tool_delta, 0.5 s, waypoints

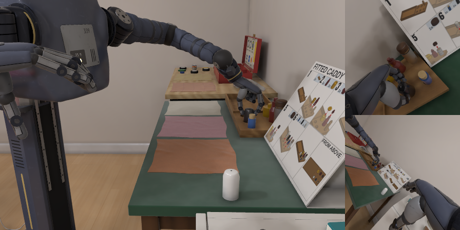R -182 118 445, 43 87 24, 75 -50 43, 96, tips 15 -12 123, 21 106 124, 4 106 125, -13 107 122, -28 104 102. L 282 334 1108, 0 100 0, -100 0 6, 31, tips 14 -21 124, 24 -67 125, 6 -67 125, -10 -43 56, -22 -42 51. Base. Camera 1150, -1 29 96, 100 3 0

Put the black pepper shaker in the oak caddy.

R500500500 L500500501500500500486t501500500i500500501m500501500r500500500l501501501 B500500500
